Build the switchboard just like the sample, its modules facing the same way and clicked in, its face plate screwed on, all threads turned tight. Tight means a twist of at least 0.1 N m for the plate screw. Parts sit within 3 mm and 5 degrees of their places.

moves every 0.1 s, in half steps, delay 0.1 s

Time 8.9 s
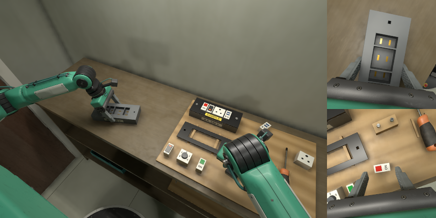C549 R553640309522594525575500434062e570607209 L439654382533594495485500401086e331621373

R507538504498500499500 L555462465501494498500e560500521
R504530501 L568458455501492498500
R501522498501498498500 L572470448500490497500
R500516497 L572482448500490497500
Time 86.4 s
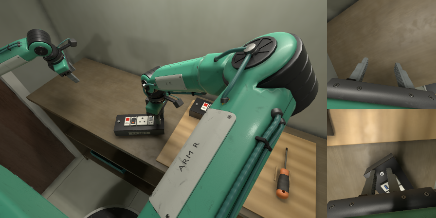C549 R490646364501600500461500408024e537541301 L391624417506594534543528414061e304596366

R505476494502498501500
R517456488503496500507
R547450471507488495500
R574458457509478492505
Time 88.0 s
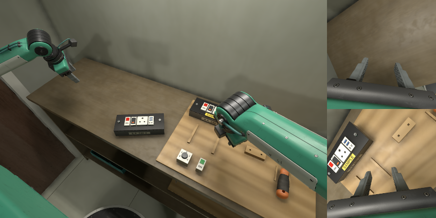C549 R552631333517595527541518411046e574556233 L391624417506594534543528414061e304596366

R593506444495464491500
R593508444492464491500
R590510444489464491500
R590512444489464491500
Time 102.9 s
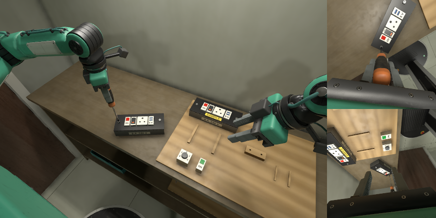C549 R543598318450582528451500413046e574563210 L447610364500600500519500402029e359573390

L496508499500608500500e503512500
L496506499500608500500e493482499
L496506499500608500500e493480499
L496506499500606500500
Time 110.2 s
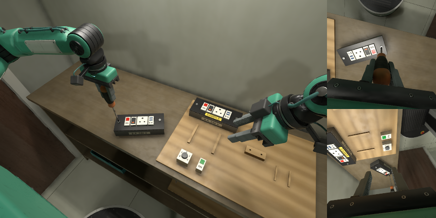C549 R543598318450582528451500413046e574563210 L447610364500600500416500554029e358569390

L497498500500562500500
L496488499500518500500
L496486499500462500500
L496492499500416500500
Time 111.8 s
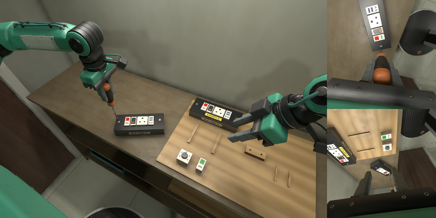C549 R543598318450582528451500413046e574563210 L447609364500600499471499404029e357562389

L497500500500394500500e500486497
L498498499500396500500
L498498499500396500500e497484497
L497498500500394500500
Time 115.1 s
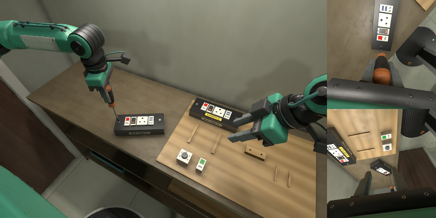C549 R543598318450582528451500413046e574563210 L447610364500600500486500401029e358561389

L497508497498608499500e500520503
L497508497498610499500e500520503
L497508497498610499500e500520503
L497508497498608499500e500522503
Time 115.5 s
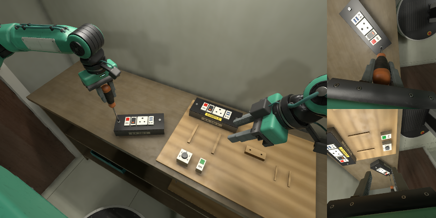C549 R543598318450582528451500413046e574563210 L447610364500600500419500442029e358564389

L497508497498608499500e500522503
L496508499498608499500e502520501
L496508499498610499500e499518502
L496508499498608499500e499518502
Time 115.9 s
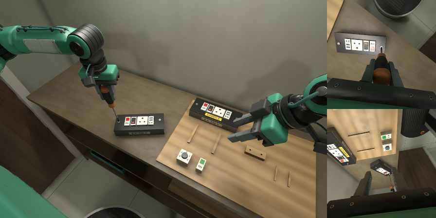C549 R543598318450582528451500413046e574563210 L447610364500600500402500518029e358566389

L496508499500608500500e504518501
L497506500500600500500e504516501
L497504500499566502500
L496500499
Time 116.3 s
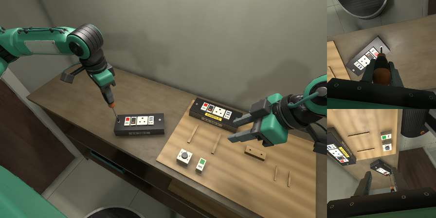C549 R543598318450582528451500413046e574563210 L447610364500600500443500582029e358569390

L496498499
L496494499
L497490497
L497490497500494500500
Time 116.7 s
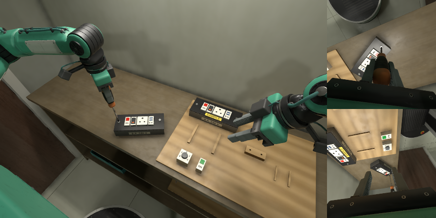C549 R543598318450582528451500413046e574563210 L446610364500600500452500588029e358569390

L498492499500456500500
L498496499500416500500
L497498497500398500500e498488499
L497500497500396500500
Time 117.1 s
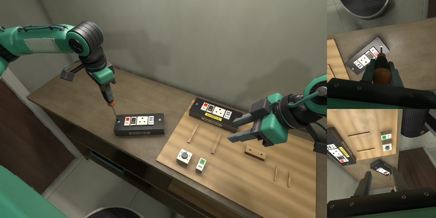C549 R543598318450582528451500413046e574563210 L447609364500600500426500567029e359568390

L498498499500394500500
L498498499500394500500e498486499
L498498499500394500500
L498498499500394500500
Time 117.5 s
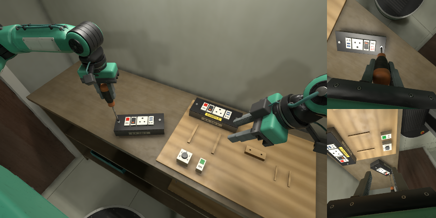C549 R543598318450582528451500413046e574563210 L447609364500600500400500495029e358565389

L498498499500394500500e500484497
L497498500500394500500
L497498500500396500500
L498498499500394500500e498486499
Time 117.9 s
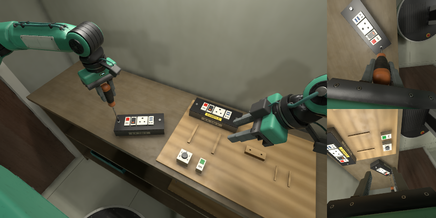C549 R543598318450582528451500413046e574563210 L447609364500600500434500425029e358562389

L498498499500394500500
L498498499500394500500
L497498500500394500500e500486497
L497498500500394500500
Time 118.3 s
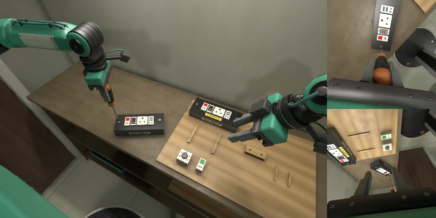C549 R543598318450582528451500413046e574563210 L447609364500600500508500400029e358559388

L497498500498394499500e498484496
L497498500498396499500
L496498502500394500500
L497498500500394500500e499480494
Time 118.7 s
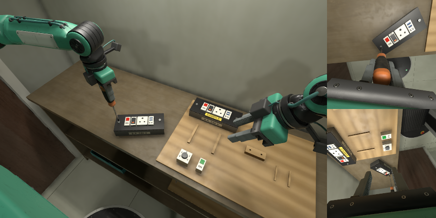C549 R543598318450582528451500413046e574563210 L447609364500600499577500437029e357555387

L496498499500394500500
L496498499500396500500
L496498499500394500500e501482496
L497500500500400500500
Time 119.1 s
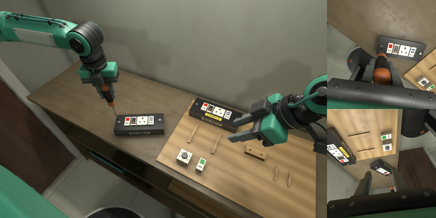C549 R543598318450582528451500413046e574563210 L447609364500600500599500511029e356551386

L497504500500438500500
L497508497
L497510497
L497510500500500500500
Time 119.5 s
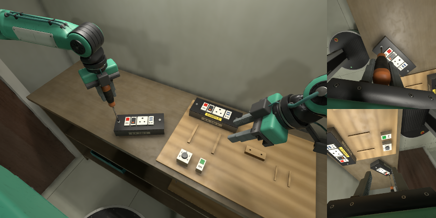C549 R543598318450582528451500413046e574563210 L447610364500600500583500555029e356549386

hold
hold
L497508500500500500500
hold
L496508499500508500500
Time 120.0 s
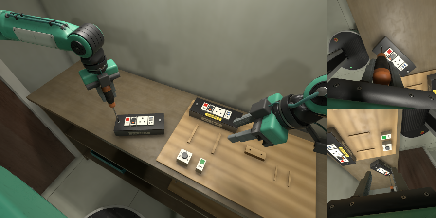C549 R543598318450582528451500413046e574563210 L447610364500600500583500556029e356549386

L497508500500546500500
L498508499500584500500e501518506
L498508499500602500500e501518506
L498508499500608500500e503520505
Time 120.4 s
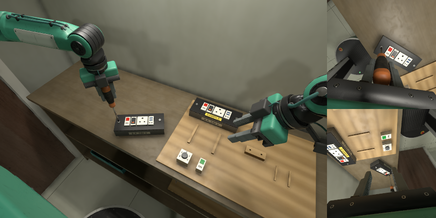C549 R543598318450582528451500413046e574563210 L447610364500600500596500527029e357551386

L498508499498610499500e501520506
L497508500498610499500
L498508499498608499500
L498508499500608497500
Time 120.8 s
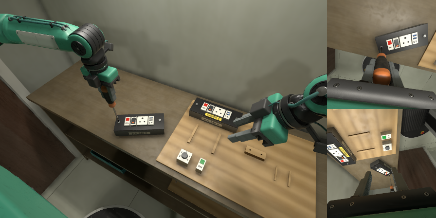C549 R543598318450582528451500413046e574563210 L447610364500600500586500449029e357554387

L497508497500608497500e502522504
L497508497500608497500e503518503
L497508497498608499500e502522504
L498508499498610499500e502522504
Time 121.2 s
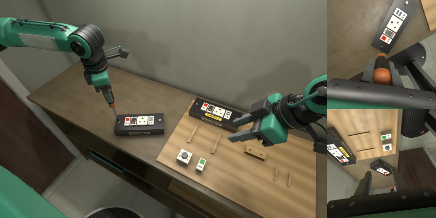C549 R543598318450582528451500413046e574563210 L447610364500600500524500403029e357558388

L498508499498610499500e502522504
L497508497498608499500e502524504
L497508497498608499500e499524504
L497508497498610499500e500520503
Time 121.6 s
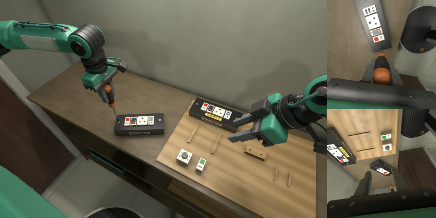C549 R543598318450582528451500413046e574563210 L447610364499600500446500416029e358561389

L497508497498608499500e497518503
L496508499498608499500e500522503
L496508499498608499500e500524503
L496508499498608499500e502518501
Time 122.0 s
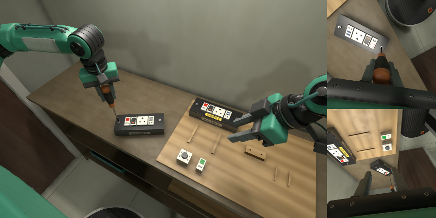C549 R543598318450582528451500413046e574563210 L447610364500600500402500481029e358564389

L496508499498608499500e502518501
L496508499498608499500e502520501
L496508499498608499500e502520501
L497506500500600500500e500520503
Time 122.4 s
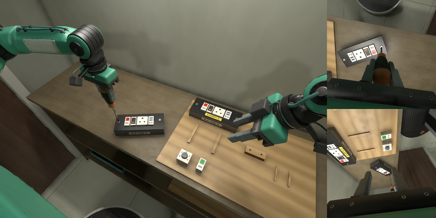C549 R543598318450582528451500413046e574563210 L447610364500600500418500557029e358566389

L497504500499564502500
L497500500497524500500
L496496499
L497494497500502500500
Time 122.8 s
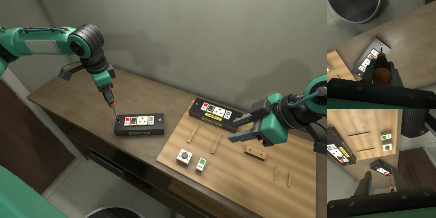C549 R543598318450582528451500413046e574563210 L447610364500600500453500588029e358569390

L495490496
L497490497500494500500
L497494500500456500500
L497496500500416500500e498488499
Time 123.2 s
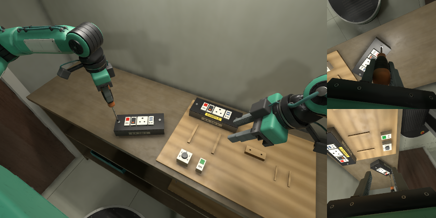C549 R543598318450582528451500413046e574563210 L446609364500600500452500588029e358568389

L498498499500398500500
L498498499500394500500e500482497
L497498497500394500500
L497498497500394500500
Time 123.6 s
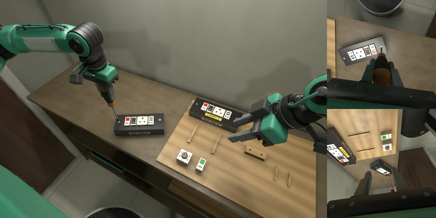C549 R543598318450582528451500413046e574563210 L447609364500600500407500536029e358565389

L498498499500394500500
L498498499500394500500e503482497
L498498499500396500500
L498498499500396500500
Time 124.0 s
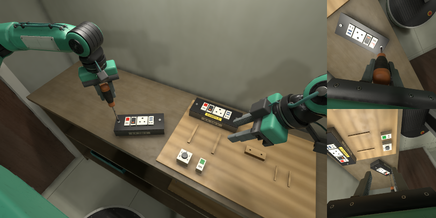C549 R543598318450582528451500413046e574563210 L447609364500600500409500458029e357562389

L498498499500394500500
L498498499500394500500e500482497
L497498500500394500500
L497498500500394500500
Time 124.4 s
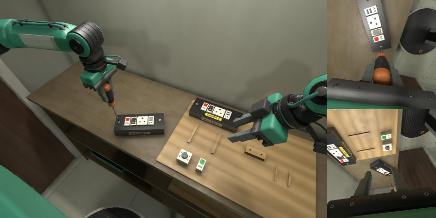C549 R543598318450582528451500413046e574563210 L447609364500600500467500406029e357558388

L499498502500394500500e500484497
L499498502498394499500
L497498500498394499500
L496498499500396500500e499480494
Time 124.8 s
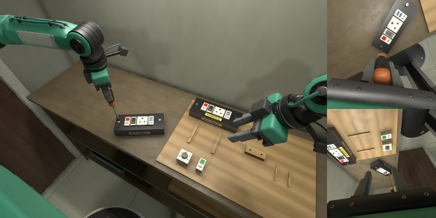C549 R543598318450582528451500413046e574563210 L447609364500600500545500411029e357555387

L496498499500394500500
L497498500500394500500
L497498500500394500500e501482496
L496498499500394500500
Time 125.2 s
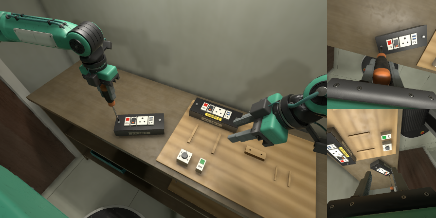C549 R543598318450582528451500413046e574563210 L447609364500600500595500470029e356551386

L496498499500394500500
L497500497500402500500e499482494
L498504499500438500500
L498508499
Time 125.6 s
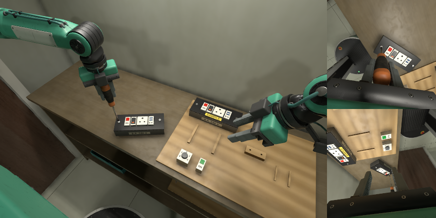C549 R543598318450582528451500413046e574563210 L447609364500600500589500545029e356547385

L497510500
L496510499
hold
L497508500500500500500
